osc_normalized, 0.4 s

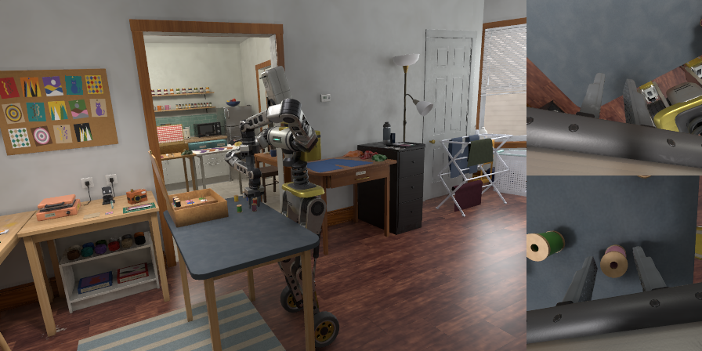R 230 -138 834, 3 -21 -98, -99 -11 -1, 48. L 326 145 1121, 0 0 -100, -68 -74 0, 26. Base. Camera 817 1611 1416, -35 -91 -21, -93 37 -7

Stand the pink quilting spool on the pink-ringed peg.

[-0.002, -0.001, -0.003, 0.000, 0.000, 0.000, 0.21, 0.000, 0.000, 0.000, 0.000, 0.000, 0.000, 0.54, 0.000, 0.000, 0.000]
